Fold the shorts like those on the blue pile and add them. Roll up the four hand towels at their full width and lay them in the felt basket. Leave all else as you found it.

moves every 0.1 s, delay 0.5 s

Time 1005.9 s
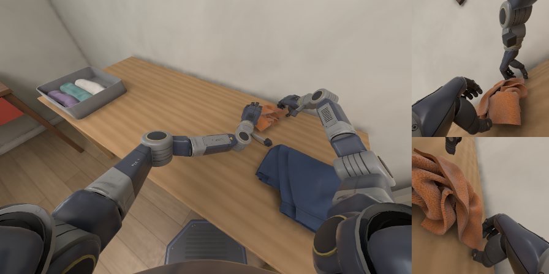C551 R610631400521595523452490587034t514523624i521572625m504572626r487572621l472575609e604586290 L562620380534567566469574441060t515491624i521416625m504416625r487415621l472413609e461589311 E500552

R500498497501502500500t501509497i500493498m500495499r500496500l500495500 L506496509t500496500i500504500m500504500r500503500l500503500
R500499496501502500500t500498502i500497501m500498501r500496500 L504493505t500494500i500503500m500502500r500505500l500504500
R500499497502502501500t500494503i500499501m500500501r500496500l500496500 L502492502t500498500i500503500m500503500r500502500l500502500
Rm500500501r500497500l500497500 L500495500t500493500i500503500r500505500l500505500
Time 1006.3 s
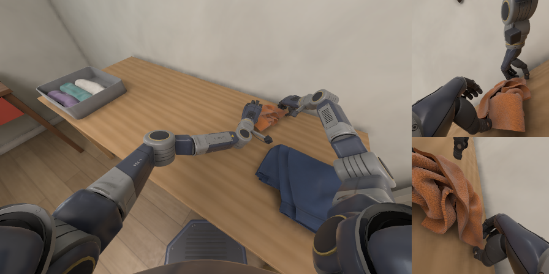C551 R610631399521595523453489587019t515533622i521566624m504568625r487566621l472569609e604587289 L563620384534567566469574440060t515491624i521416625m504416625r487415621l472413609e464588311 E500552

Rt500495502i500498500m500499500r500497500l500497500 Lt500501500i500501500m500501500r500499500l500499500
Ri500499500 L499499499
Rt500495502m500499500r500498500l500498500 Li500499500
hold
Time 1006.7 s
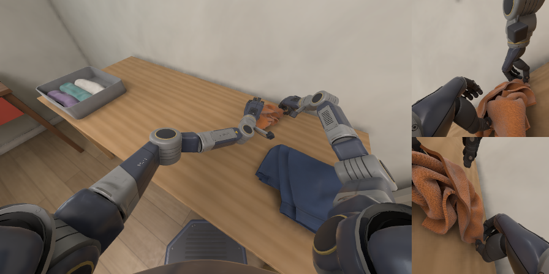C551 R611631398521595524455488588004t516543620i520562624m504562624r487563621l472565609e604588287 L566619388534567566469574440054t515487624i521419625m504419625r487419621l472417610e469586310 E500552

Rt500495502
Rt500495502 L499499498
Rt500494502i501500501
Rm500500501r500499500
Rl500499500 L499499499
Rm500499501
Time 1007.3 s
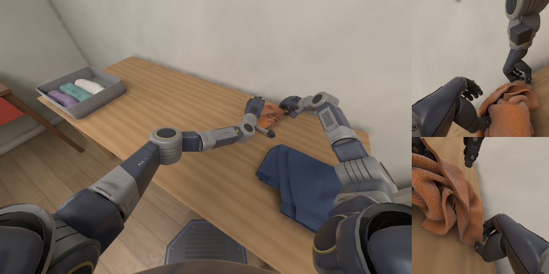C551 R611631398520595525456486589007t515539622i520562625m504562624r488558621l472560609e605589287 L567618388534567566469574441052t515486624i521420625m504420625r487420621l472418610e469585311 E500552

Rm500499500r500499500l500498500
R500501498500502500500l501500500 L499498499t500497500i500501500m500501500r500506500l500506500
R500501498501504500500t500493502i500501500m500501500r500503500l500503500 L498496500t501491499i500505499m500503499
R500501497502507501500t500494502i500500499m500501500r500505500l500505500 L497495500t500495500i500505500m500505500l500503500
R501501497503509501500r500506500l500505500 L498496498t500496500i500505500m500505500r500503500l500503500
R500501497503507501500t501494502 L498498497t500497500i500504500m500509500r500505500l500503500
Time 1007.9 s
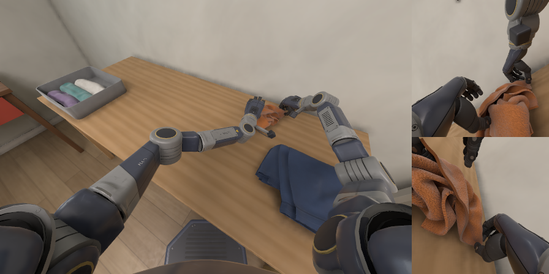C551 R611631398520595525456486589009t515538623i521562626m504561625r488557621l472559609e605588287 L567617388534567566469574441052t515486624i521420625m504420625r487420621l472418610e469585311 E500552

Rt501493502 L498501496t500497500i500504500m500505500
Ri500500501 L497503496t500490500i500510500m500510500r500505500l500509500
Rt502492502 L497503496t500494499i500503500m500500499r500504500l500505500
Rt501498501i500501500m500499500r500495500l500495500 L497503497t500499500i500502500m500502500l500501499
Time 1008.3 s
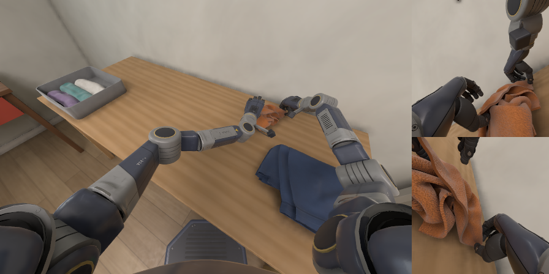C551 R611631398521594526463483591010t514536623i521562625m504562625r488560621l472562609e605590285 L566616388534567566469574441042t515480624i521424625m504423625r487425621l472423610e468585311 E500552

Rt502506499i499497499m500497499r500494500 L498503496t500498500i500505500m500505500r500505500l500506499
Rt503515495i499492497m500495498l500495500 L498503496i500504500m500503501r500505500l500505500
Rt504523491i499488496m500493497 L498502497i500505500m500505500r500505500
Rt504522490i500488496m500493498r500498500 L498501498t500497500i500505500m500505500r500505500l501505500
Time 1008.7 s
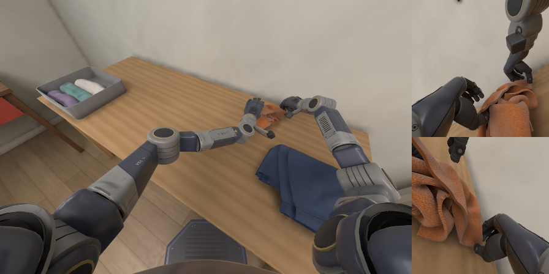C551 R611630398522594527467481593011t514536624i521562625m504562625r487563621l472564609e606591283 L565617387534567566469574441028t515475624i521432625m504432625r487431621l472429610e467585311 E500552

Rm500494498l500499500 Lt500497500r500505500l500506500
Ri499488496m500494498l500499500 Lt500497500i500505500m500505500r500505500l500506500
Rt504521490i499487495m501493497r500499500l500498500 Lt500496500i500505500m500505500r500505500l500505500
Rr500499500 Li500505500m500505500r500505500l500506500
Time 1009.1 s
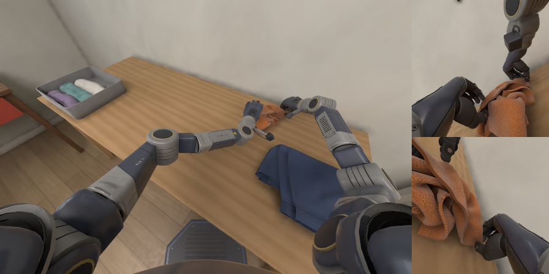C551 R611631398522594527467481593003t514541622i521559624m504559624r487557621l472559609e606591283 L565619386534567566469574441021t515472624i521436625m504435625r487436621l472435609e466587311 E500552

Lt499496500i500505500m500505500r500505500l500506500
Rr500499500 Lt499496500i500506500m500505500r500505500l500506500
Lt500496500i500506500m500505500r500505500l501506500
Lt500496500i500506499m500505500r500505500
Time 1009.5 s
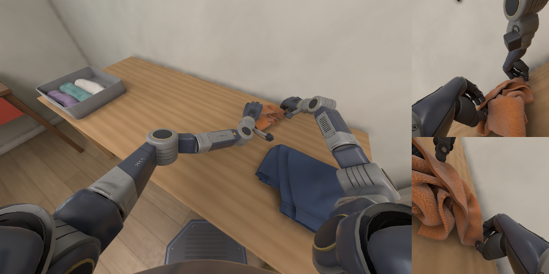C551 R611631398522594527467481593001t514542622i521559625m504558625r487556622l472558609e606591283 L564619385534567566469574441013t516469624i521441625m504441625r487442622l472441609e466587311 E500552

Lt500494500i500506499m500506500r500504500
hold
Lt501490497i499507498m500504498
Lt502478492i498512495m501508495
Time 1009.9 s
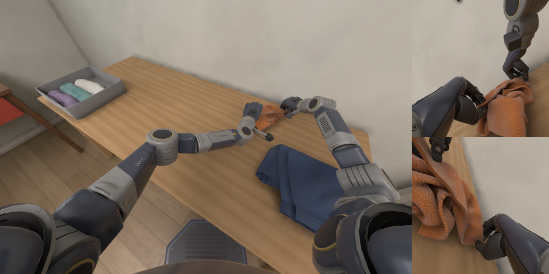C551 R611631398522594527467481593001t514542622i521559625m505558625r487555622l472556609e606591283 L564619385534567566469574441003t515465624i521447626m504447626r487448622l472448609e466587311 E500552

Lt504468486i498517492m501511493
Lt504467486i498519492m501512494
Lt504467486
R499495498e502496501 L499496498
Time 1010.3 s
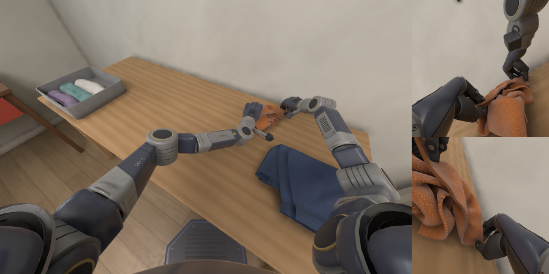C551 R611631398522594527467481593001t514542622i521559625m505558625r487554622l472556609e606591283 L564619385534567566469574441000t515465625i521450626m504449627r487453622l473451609e466587311 E500552

R498489498e504493500 L499491498
R498485498 L498487498
R498484497 L497487497
R498482496 L497487497
R497480496 L496486497
R497480495 L494486498e493493504
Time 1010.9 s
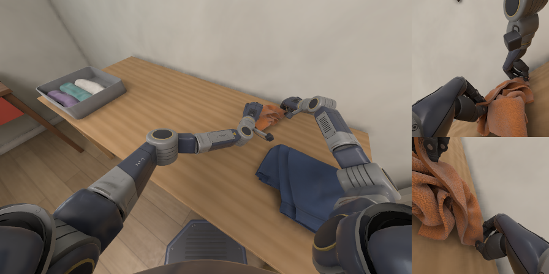C551 R611630397522594527467481593001t515542622i521559625m505558625r487554622l472556609e606591283 L564619385534567566469574441000t515462625i521451625m504448628r487453622l473451609e465587311 E500552

R497480495 L494486498e494492504
R497480495 L495486498t503470486e496492504
R496480495 L495487498e495495503
R497487497 L496490498
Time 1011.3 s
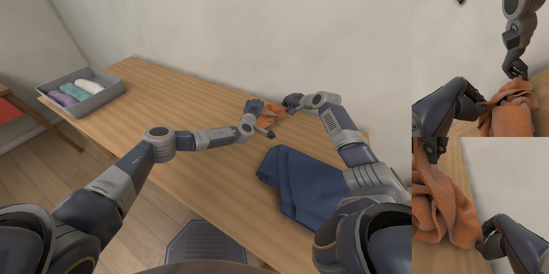C551 R611624397522594527467481593001t515543622i521559625m505558625r487554622l472556609e608588282 L564613384534567566469574441000t515462625i522451625m504448628r487453622l473451609e463585312 E500552

hold
R499499499 L499499499
hold
hold
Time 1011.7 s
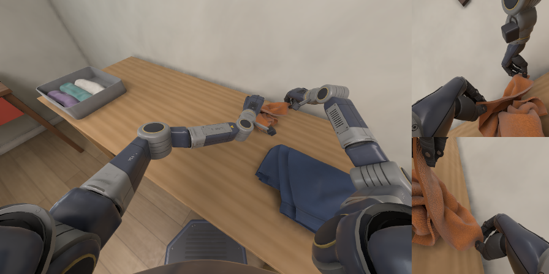C551 R610616395522594527467481593001t515543622i521559625m505558625r487554622l472556609e610585281 L562608384534567566469574441000t515461625i522451625m504448628r487453622l473451609e460582314 E500552

hold
hold
R498486498501500501500 L497488499500498500500
R497473496503500503500 L496477499499497500500
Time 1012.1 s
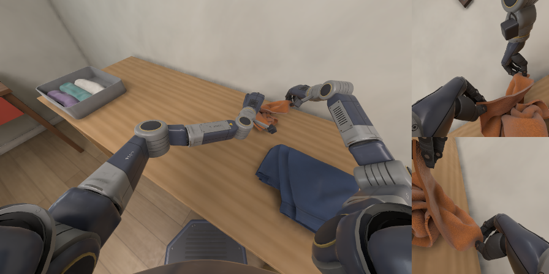C551 R609612394522594527467481593001t515543622i521559625m505558625r487554622l472556609e611584281 L561605384534567566469574441000t515461625i522451625m504448628r487453622l473451609e459581315 E500552

R497467495503499504500 L495472498498496500500
R497468495502498504500e504488500 L495473498498496500500e502484504
R497468496503499504500e504488501 L496474499498496500500
R496469496503499504500e504489499 L495473499498496501500
R496469496503499504500 L496473498498496501500
